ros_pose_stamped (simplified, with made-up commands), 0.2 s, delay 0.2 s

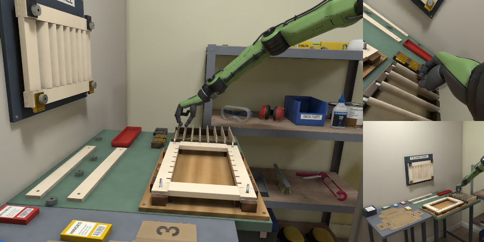R 153 -796 71, 6 -15 -99, 51 -84 16, 8, tips 15 36 124, 23 58 125, 6 58 125, -10 40 66. Base. Camera 1094 -77 364, -77 -60 -23, -62 78 4
pose: {position: {x: 0.1534, y: -0.7960, z: 0.0709}, orientation: {x: 0.960, y: 0.267, z: 0.011, w: 0.082}}
gripper: {position: 0.0078}
thumb: {thumb_x: 0.0153, thumb_y: 0.0355, thumb_z: 0.1242}
index: {index_x: 0.0234, index_y: 0.0584, index_z: 0.1253}
middle: {middle_x: 0.0062, middle_y: 0.0584, middle_z: 0.1254}
ring: {ring_x: -0.0100, ring_y: 0.0402, ring_z: 0.0661}
base: {forward: 0.0000, left: 0.0000, turn_left: 0.000}

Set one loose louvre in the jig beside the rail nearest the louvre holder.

pose: {position: {x: 0.1487, y: -0.7923, z: 0.0673}, orientation: {x: 0.952, y: 0.297, z: 0.023, w: 0.073}}
thumb: {thumb_x: 0.0154, thumb_y: 0.0353, thumb_z: 0.1243}
index: {index_x: 0.0235, index_y: 0.0578, index_z: 0.1258}
middle: {middle_x: 0.0061, middle_y: 0.0586, middle_z: 0.1255}
ring: {ring_x: -0.0100, ring_y: 0.0400, ring_z: 0.0662}
